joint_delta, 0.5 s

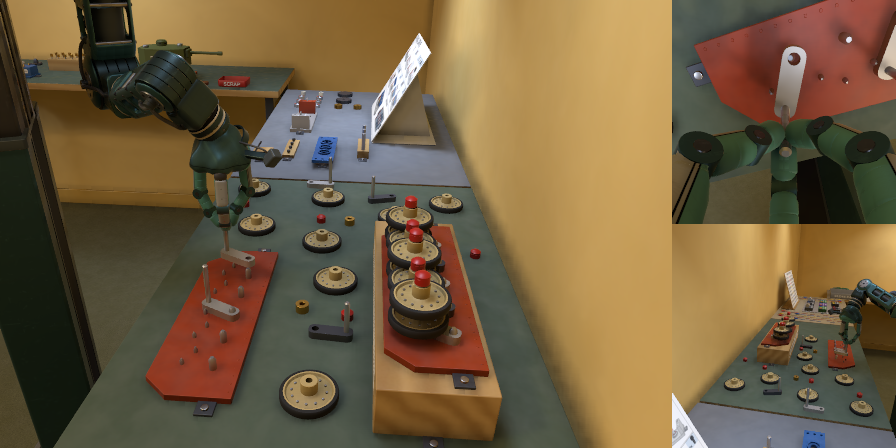R joints 76 -13 121 41 -105 100, 199 -190 110, 0 0 -100, -96 -28 0, 3, tips 0 -9 152, 9 5 152, -9 5 152. Torso joints 801. Base. Camera 56 -965 500, 36 81 -46, 92 -39 2

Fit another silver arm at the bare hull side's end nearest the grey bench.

R501491480496518476497t500507496i492495495m509494495 B500500500
